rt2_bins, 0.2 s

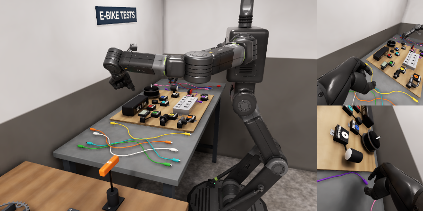R 439 -602 896, 25 -26 -93, 74 67 1, 11, tips 15 29 125, 15 67 126, 6 44 74, -10 41 66, -21 39 60. L 495 319 1115, -37 -44 -82, -77 64 0, 10, tips 15 -29 125, 15 -64 126, 6 -44 74, -10 -40 66, -21 -39 60. Base. Camera 155 1321 1421, 19 -92 -35, -98 -20 -2

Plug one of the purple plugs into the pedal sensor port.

0 148 126 120 116 116 159 225 128 128 128 128 128 128 128 128 128 128 128 128 128 128 128 128 128 128 128 128 128 228 128 128 128 128 128 128 128 128 128 128 128 128 128 128 128 128 128 128
